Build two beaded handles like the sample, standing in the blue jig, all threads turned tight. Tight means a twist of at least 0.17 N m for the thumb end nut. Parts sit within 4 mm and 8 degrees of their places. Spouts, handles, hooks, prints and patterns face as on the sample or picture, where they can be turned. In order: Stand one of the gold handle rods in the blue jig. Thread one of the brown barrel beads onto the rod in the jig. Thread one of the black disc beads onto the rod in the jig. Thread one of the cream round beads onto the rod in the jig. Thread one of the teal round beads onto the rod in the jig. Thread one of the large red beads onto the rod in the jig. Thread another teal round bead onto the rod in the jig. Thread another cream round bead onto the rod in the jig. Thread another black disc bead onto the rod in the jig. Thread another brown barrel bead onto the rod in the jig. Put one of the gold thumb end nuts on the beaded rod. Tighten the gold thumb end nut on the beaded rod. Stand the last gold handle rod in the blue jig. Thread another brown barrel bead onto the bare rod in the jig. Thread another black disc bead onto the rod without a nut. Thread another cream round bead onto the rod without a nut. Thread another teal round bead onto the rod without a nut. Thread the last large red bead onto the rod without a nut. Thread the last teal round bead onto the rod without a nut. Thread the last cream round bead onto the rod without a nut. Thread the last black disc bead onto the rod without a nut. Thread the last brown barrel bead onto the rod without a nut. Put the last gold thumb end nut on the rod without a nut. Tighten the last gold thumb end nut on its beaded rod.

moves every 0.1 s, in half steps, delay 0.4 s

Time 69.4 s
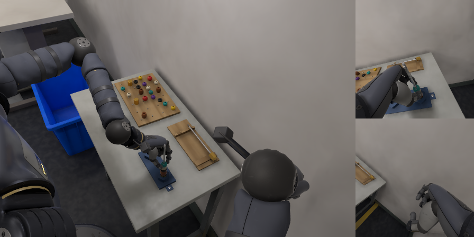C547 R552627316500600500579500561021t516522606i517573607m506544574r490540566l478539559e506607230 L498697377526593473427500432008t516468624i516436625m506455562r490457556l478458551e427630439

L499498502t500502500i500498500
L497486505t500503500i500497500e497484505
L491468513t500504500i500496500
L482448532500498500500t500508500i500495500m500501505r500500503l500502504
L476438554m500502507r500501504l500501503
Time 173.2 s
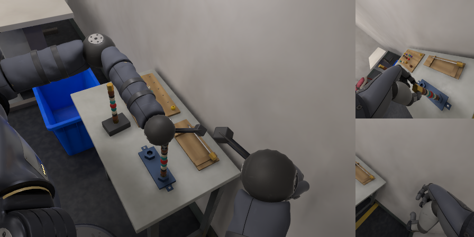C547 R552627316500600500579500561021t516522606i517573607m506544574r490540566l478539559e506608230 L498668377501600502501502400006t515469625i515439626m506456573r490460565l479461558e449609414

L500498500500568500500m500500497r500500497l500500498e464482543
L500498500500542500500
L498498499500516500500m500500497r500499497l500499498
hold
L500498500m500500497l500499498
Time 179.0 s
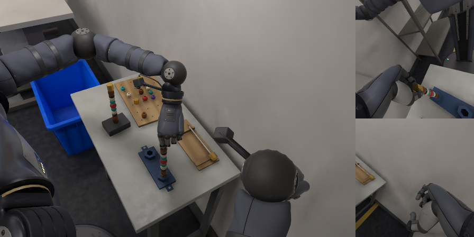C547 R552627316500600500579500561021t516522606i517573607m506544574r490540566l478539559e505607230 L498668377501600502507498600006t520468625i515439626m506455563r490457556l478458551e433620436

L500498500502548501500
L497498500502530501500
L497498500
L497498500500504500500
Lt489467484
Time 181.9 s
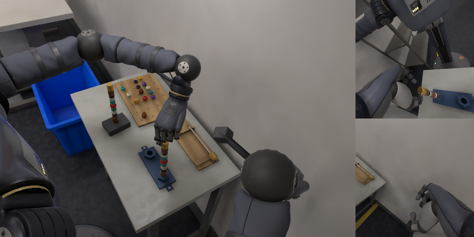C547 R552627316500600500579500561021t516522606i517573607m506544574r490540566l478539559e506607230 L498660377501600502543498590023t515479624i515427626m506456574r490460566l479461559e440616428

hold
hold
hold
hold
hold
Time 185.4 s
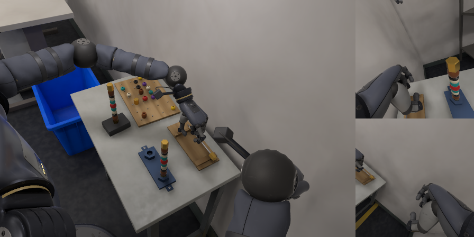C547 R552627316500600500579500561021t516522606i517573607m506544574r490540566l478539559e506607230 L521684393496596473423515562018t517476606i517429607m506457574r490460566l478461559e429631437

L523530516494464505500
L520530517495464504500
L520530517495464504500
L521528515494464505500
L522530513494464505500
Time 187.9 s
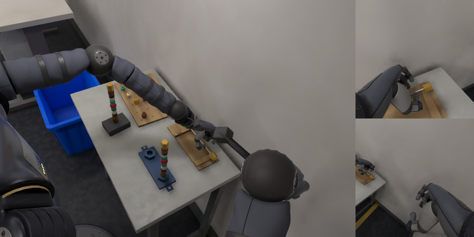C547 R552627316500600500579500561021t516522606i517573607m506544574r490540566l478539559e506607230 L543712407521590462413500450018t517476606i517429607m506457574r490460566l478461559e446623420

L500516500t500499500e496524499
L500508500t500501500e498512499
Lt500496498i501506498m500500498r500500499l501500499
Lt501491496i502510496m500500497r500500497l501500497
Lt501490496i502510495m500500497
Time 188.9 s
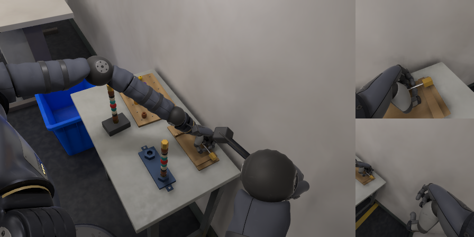C547 R552627316500600500579500561021t516522606i517573607m506544574r490540566l478539559e506607230 L542720407521590462413500450000t518464603i519445604m506457571r490460563l479461557e444633420

Lm500500497r500500497l501500497
Lt501495498i501504498m500500497r500500497l501499497
Lt500497499i500503499m500500497r500500497
Lt500499500i500501500m500500497l500500498
Lt499500500i500501500m500500497r500499498l500500498
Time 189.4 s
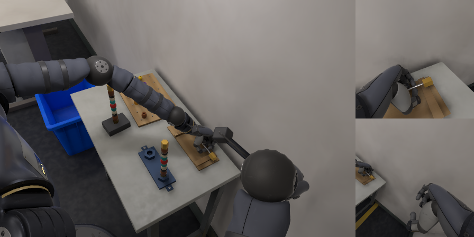C547 R552627316500600500579500561021t516522606i517573607m506544574r490540566l478539559e506607230 L542720407521590462413500450000t518464605i519446607m506456572r490459563l479461558e444633420

L500498500m500499498l500499499
L500492500t500498500i500502500
L499482502r499499500e491492513
L492460504504502498500m500500501e482480532
L484444508510506500500i500503499r500500501e470472545
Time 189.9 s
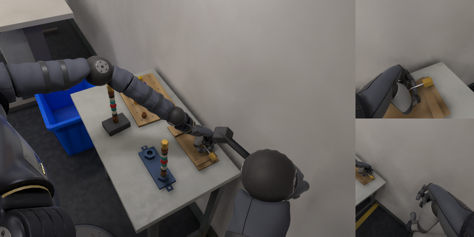C547 R552627316500600500579500561021t516522606i517573607m506544574r490540566l478539559e506607230 L542720407521590462413500450000t518464605i519446607m506457567r490459559l479460554e444633420

L470452515520510500500t500498499e464480550
L454472519527516500500t500497499e452496554
L449486523531518498500t500496498i500503498m500500499r500499499e450502550
L448492524533518499500t501495498i501504498m500500498r499499498l500500499e455496542
L451492521533518499500t501495497m500500497l500500498
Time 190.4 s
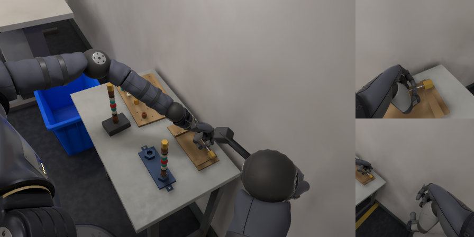C547 R552627316500600500579500561021t516522606i517573607m506544574r490540566l478539559e506607230 L540712408521592467412503453000t518464606i519447608m507456567r490458559l479459554e438629429

L450490518533520499500t501494497i501505497m500499498r500499498l500499498
L451492514532518500500m500499498
L451492510533518502500t500493497i501506497
L453492504534518500500t500493496r500500499
L457494499533516499500
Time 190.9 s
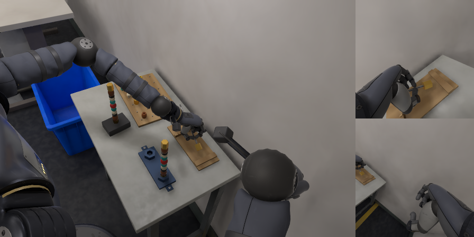C547 R552627316500600500579500561021t516522606i517573607m506544574r490540566l478539559e506607230 L528708415519598490406515468000t518463606i519447608m507456565r490458558l478459553e429628438

L457494494533516499500e485486511
L458492490533516499500e494486505
L460492487533516499500e494486505
L461494482534516500500e499492502
L462492481536516498500e504494498
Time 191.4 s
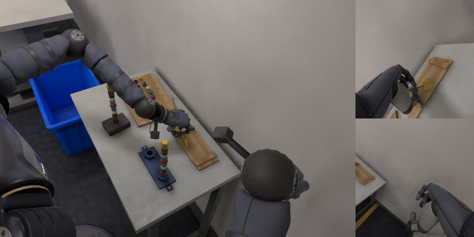C547 R552627316500600500579500561021t516522606i517573607m506544574r490540566l478539559e506607230 L515706418520596517403522490000t518463607i519447608m507455563r490457556l478458551e421625444

L463492479534516497500
L463494476533516499500e497512500
L464494472534514500500e498524499
L464494472536514498500e496532499
L465494473534516497500e498530496
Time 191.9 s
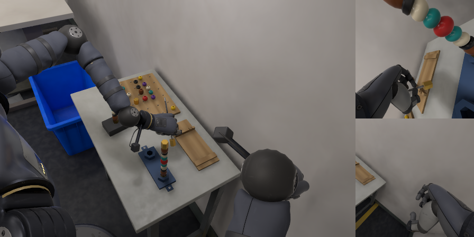C547 R552627316500600500579500561021t516522606i517573607m506544574r490540566l478539559e506607230 L504704415528585546404523515000t518463607i519447608m507455563r490457556l478458551e420622445

L464496474533514499500e493532500
L464494474533514499500e496534495
L464496474534514497500e495534497
L467498477531514498500e493534495
L476510483523510499500e491536496
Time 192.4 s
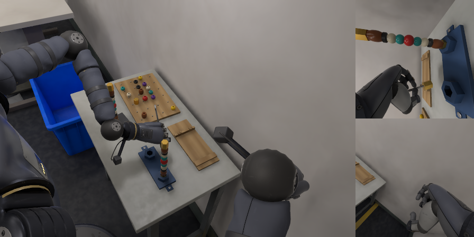C547 R552627316500600500579500561021t516522606i517573607m506544574r490540566l478539559e506607230 L494701409537566565408517535000t518463607i519447608m507455563r490457556l478458551e419630445

L485518490513506499500e493530495
L495514497506502499500e497518498
L498504499
hold
hold
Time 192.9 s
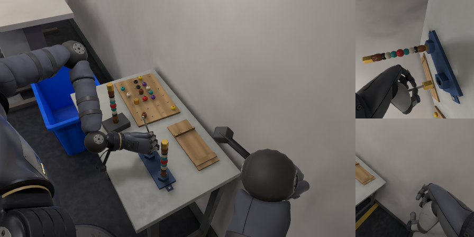C547 R552627316500600500579500561021t516522606i517573607m506544574r490540566l478539559e506607230 L487700403545548575413508548000t518463607i519447608m507455563r490457556l478458551e418638444

hold
hold
hold
L502500501
L502502501
hold
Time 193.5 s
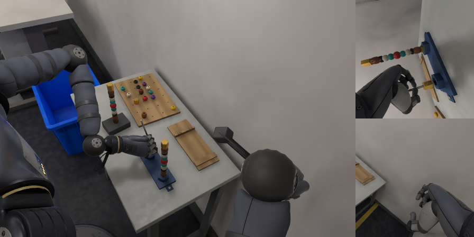C547 R552627316500600500579500561021t516522606i517573607m506544574r490540566l478539559e506607230 L486702403546546576413507549000t518463607i519447608m507455563r490457556l478458551e417640444

L500500500
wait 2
L498498499498498506500
L500498497495496511500
L499496494488492516500
L499496492485488521500
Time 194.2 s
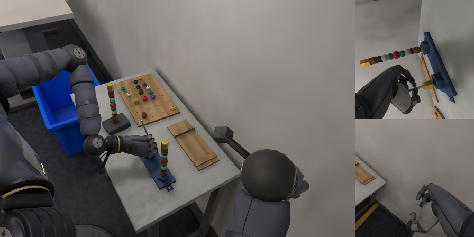C547 R552627316500600500579500561021t516522606i517573607m506544574r490540566l478539559e506607230 L486702403546546576413507549000t518463607i519447608m507455563r490457556l478458551e417640444

L497496493486490520500
L499496494490494515500
hold
L498498499
hold
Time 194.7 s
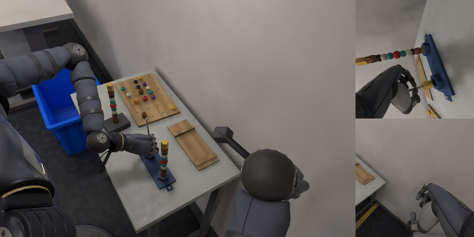C547 R552627316500600500579500561021t516522606i517573607m506544574r490540566l478539559e506607230 L486702402533559573409498542000t518463607i519447608m507455563r490457556l478458551e418638444

hold
L500500500
hold
L500500500
L500504500498498499500e504498498
L499508502
L499510502497498500500t501492495i501505497
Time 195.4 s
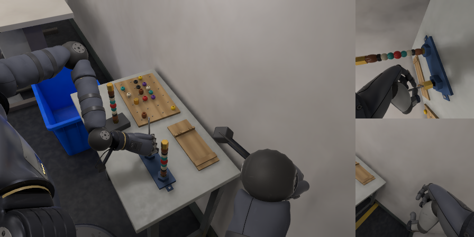C547 R552627316500600500579500561021t516522606i517573607m506544574r490540566l478539559e506607230 L485702401530562573409496541000t518463607i519447608m507455563r490457556l478458551e418637444

L499512502
L500512500
L500512500
L500512500
L498510499
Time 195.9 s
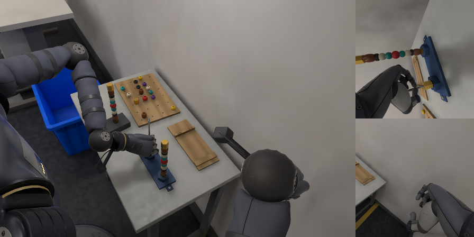C547 R552627316500600500579500561021t516522606i517573607m506544574r490540566l478539559e506607230 L485704402529563572408497540000t518463607i519447608m507455563r490457556l478458551e419638443

L498510499
L500512500
L500510500
hold
hold
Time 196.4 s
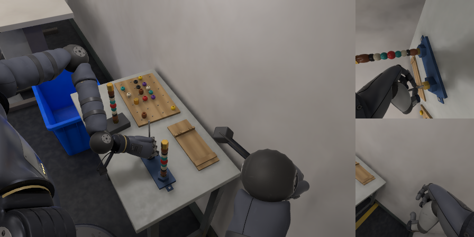C547 R552627316500600500579500561021t516522606i517573607m506544574r490540566l478539559e506607230 L485707402529563572408497540000t518463607i519447608m507455563r490457556l478458551e419640443

L500502500t501493496i500505498
Lt501498503i498497507m500500501
Lt500512514i496478517m500500502r500501502
Lt499535519i496457516m500501507r500500503l501502502
L500500500t496545512i498458507m500501509r500502507l501501503
Lt499532503m500500506r500501504l500501504
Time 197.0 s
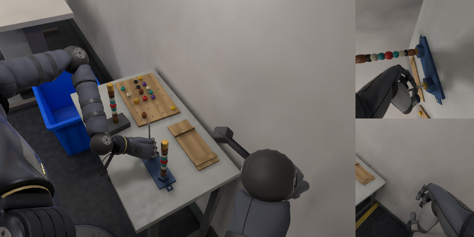C547 R552627316500600500579500561021t516522606i517573607m506544574r490540566l478539559e506607230 L485709402529563572408497540000t518463606i519447608m507455563r490457556l478458551e418641442

Lt499516498i501489498m500500505l500501503
Lt500508498i501494498r500500502
Ll500500502
Ll500500502
Lr500500502
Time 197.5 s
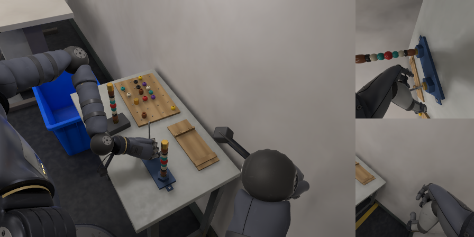C547 R552627316500600500579500561021t516522606i517573607m506544574r490540566l478539559e506607230 L485709402529563572408497540062t516505625i515401625m507456572r490459562l479459554e418641442

Ll500500502
hold
Lr500501501
Ll501501501
hold
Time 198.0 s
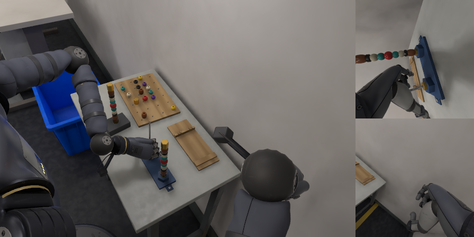C547 R552627316500600500579500561021t516522606i517573607m506544574r490540566l478539559e506607230 L485709402529563572408497540070t515512623i516399625m507456574r490459565l478460558e418641442

hold
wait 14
L492494487500498500500t500495501i500501500
L483488476497496498500t499485501i499509500
L469478475489486495500t499484501i499510500e501508496
L460472487483476493500t500487500
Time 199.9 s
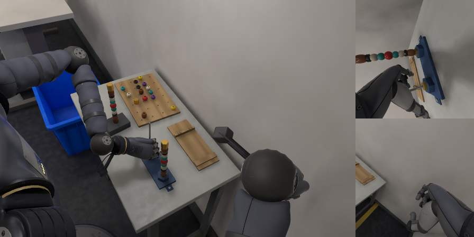C547 R552627316500600500579500561021t516522606i517573607m506544574r490540566l478539559e506607230 L485709402529563572408497540070t515512623i516399625m507456574r490460566l479461560e418641442

L458470500479472492500t500488500i500509499
L460474511477472491500t500487500i500511500
L466476520478470489500t500487500i500511500
L471478524480470490500t500490500i500512500
L477480525480470490500t500499500i500503500m500500499
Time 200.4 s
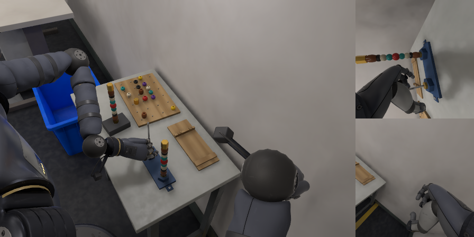C547 R552627316500600500579500561021t516522606i517573607m506544574r490540566l478539559e506607230 L478704397523569569404504528047t515495624i515410626m507456574r490460566l479461560e416643443

L484482530480470490500t500495499i501508499m500500497r500499498l500500498e472498512
L493486534480470490500t500498500i500503500m499500500r499500500l500499500e472498512
L499486539481468492500t500501500i500501500r500500501l500500501e473500510
L507490542483468490500t500497500i500504500m500500501r500500501l500500501e477502508
L513490544484468488500t500499500i500501500m500500501
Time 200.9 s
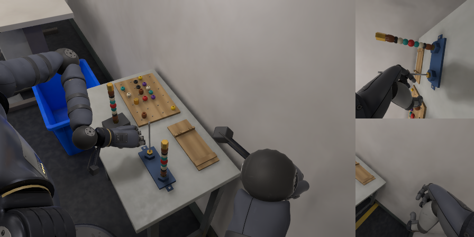C547 R552627316500600500579500561021t516522606i517573607m506544574r490540566l478539559e506607230 L470699402513579559401515502025t515480624i515425626m507456574r490460566l479461560e408646446

L516492546483468490500t500496499i500504499m501500500l500500499
L518492547483468490500t500500501i500499500m500500501l501500500
L518492547484468488500t500501500l501500500
L518492547484468488500l500500501
L518492547483468490500e493496503
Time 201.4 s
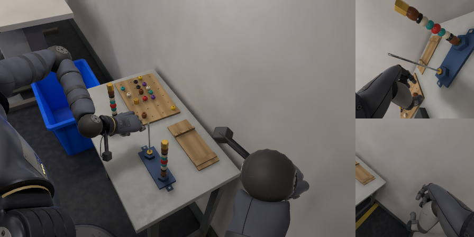C547 R552627316500600500579500561021t516522606i517573607m506544574r490540566l478539559e506607230 L470696412505588547407522470020t515478624i515430625m506456574r490460566l479461560e401645449

L517494549483468490500e492494504
L516492550484468488500
L514492552484468488500l500500499
L512492555482470487500
L509490563482470487500
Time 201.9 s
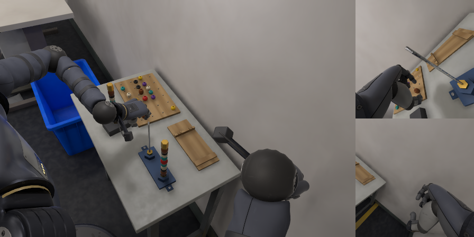C547 R552627316500600500579500561021t516522606i517573607m506544574r490540566l478539559e506607230 L475694424502594533423522440020t515478624i515429625m506456575r490460566l479461560e397646450

L504488570480470486500
L501488577480472483500
L492490590481476482500e451482514
L482490600481478479500
L475496607482476477500
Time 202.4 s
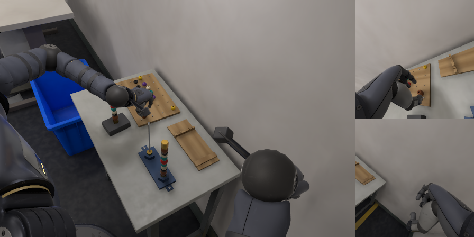C547 R552627316500600500579500561021t516522606i517573607m506544574r490540566l478539559e506607230 L479692440506599516449516416020t515478624i515429625m506456575r490460566l478461559e392645451

L472510608483476478500
L471528602488474479500
L469544596491472481500
L467554587492472484500e476510495
L470558577493472485500e486510495
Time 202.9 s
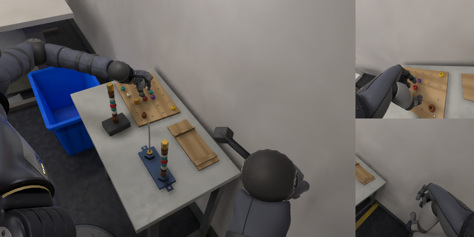C547 R552627316500600500579500561021t516522606i517573607m506544574r490540566l478539559e506607230 L476690465522598500472507404020t515478624i515429625m506456575r490460566l478461559e377642454

L480550549497480490500
L489540522
L497522508501498498500
hold
hold
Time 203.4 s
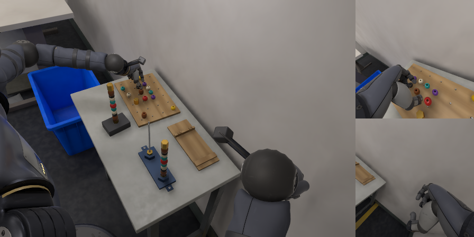C547 R552627316500600500579500561021t516522606i517573607m506544574r490540566l478539559e506607230 L469703489537593499498500400020t515478624i515429625m506456575r490460566l478461559e371645453

hold
hold
hold
hold
L501498498
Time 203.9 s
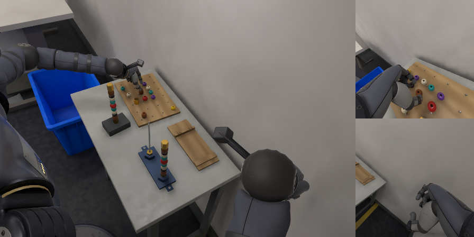C547 R552627316500600500579500561021t516522606i517573607m506544574r490540566l478539559e506607230 L468707491538593500499500400020t515478624i515429625m506456575r490460566l478461559e371647452

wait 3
L500512500
L499524502
L497532500
L498534499
L500528500
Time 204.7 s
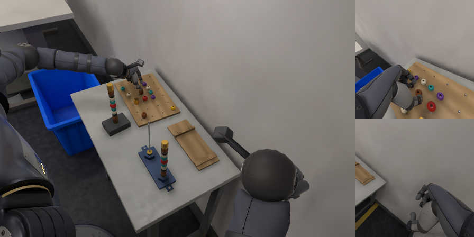C547 R552627316500600500579500561021t516522606i517573607m506544574r490540566l478539559e506607230 L469707490538593500499501400020t515478624i515429625m506456575r490460566l478461559e372647452

L500518500
hold
hold
L500500500
hold
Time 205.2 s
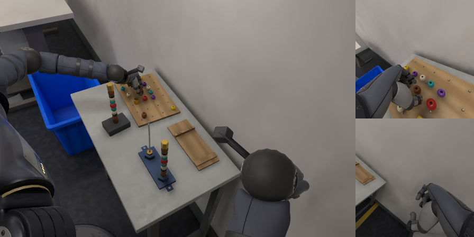C547 R552627316500600500579500561021t516522606i517573607m506544574r490540566l478539559e506607230 L469714491538593500499500400020t515478624i515429625m506456575r490460566l478461559e373650451

Lt500497500i500504500
Lt500496500
Li500505500
Lt500497500i500505500
Lt500497500i500505500
Li500505500
Lt500497500i500505500
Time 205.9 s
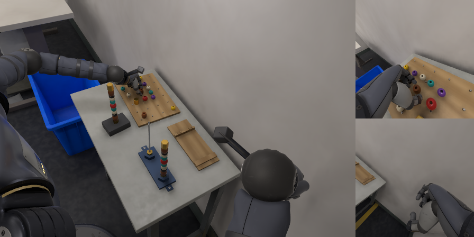C547 R552627316500600500579500561021t516522606i517573607m506544574r490540566l478539559e506607230 L468715491538593500499500400016t515475624i516432625m506456575r490460566l478461559e373650451

Lt500498500i500503499m500500499
Lt501494499i501506498m500500497r500500498l501500498
Lt501492498i501507497r500500497
L500498500t501490498i501508498m500500497r500500497l501500497
L500484500m500500497r500500497
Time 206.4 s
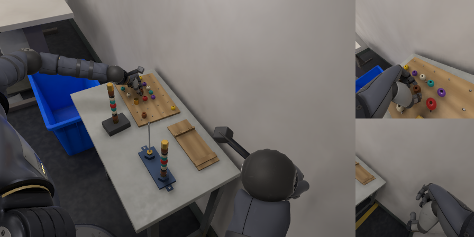C547 R552627316500600500579500561021t516522606i517573607m506544574r490540566l478539559e506607230 L468715491538593500499501400011t515473624i515437626m506456575r490460566l478461559e373650451

L501464498m500500497r500500497l501500498
L500438493m500500497r500500497l500500498
L503414482500504500500e485462514
L506404467499508502500t500492498i501509497m500500497r500500497l500500498
L509410450499512502500
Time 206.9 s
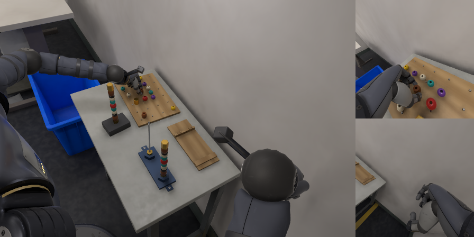C547 R552627316500600500579500561021t516522606i517573607m506544574r490540566l478539559e506607230 L468714491538593500499500400010t515472624i515438625m506456571r490460562l479461556e373650451

L512426432500518500500m500500497r500499498l500499498
L514440419498522499500
L516454408498524499500i501508498m500500497r499499499l500499499
L517462404500524500500e505490503
L516468401500524500500t501491498m500499498r499499499l500499499e512492504
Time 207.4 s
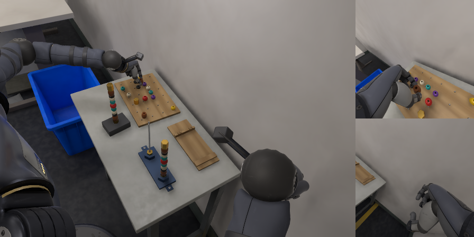C547 R552627316500600500579500561021t516522606i517573607m506544574r490540566l478539559e506607230 L470691482537593498493501400010t515472624i515438625m507456566r491460558l479461553e369641454

L516468401500524500500e518496503
L518470400499526502500e523500502
L518470400497526500500r500498499l500499499e529500501
L516470401498524499500e533502502
L516468401500524500500e540502502
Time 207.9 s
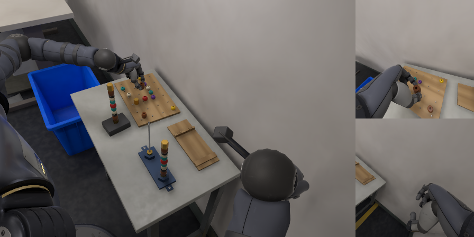C547 R552627316500600500579500561021t516522606i517573607m506544574r490540566l478539559e506607230 L474679456536593490471501404010t515472624i515438625m507455563r490459557l478459552e370639455

L516468401500526500500e548502498
L516468401500526500500e554500497
L517470404500524500500e560500496
L515472410500522500500e559502493
L510480434497516500500e545498493
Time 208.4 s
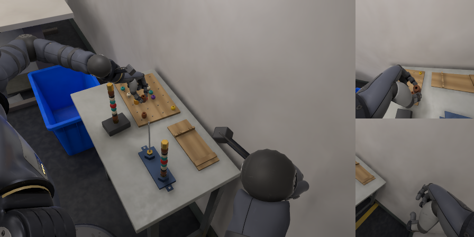C547 R552627316500600500579500561021t516522606i517573607m506544574r490540566l478539559e506607230 L478671429533593482450501414010t515472624i515438625m507455562r490457556l478458550e380639455

L507488459497510500500
L504494481500506500500
L500498493
hold
L500500500
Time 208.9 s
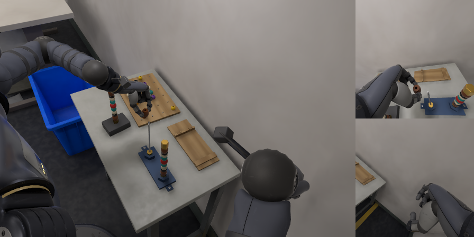C547 R552627316500600500579500561021t516522606i517573607m506544574r490540566l478539559e506607230 L481664406529593475435500424010t515472624i515438625m507455562r490457556l478458550e394639453

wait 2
L505500493
L511502488
L512502487499500502500
L512504487
L506506492
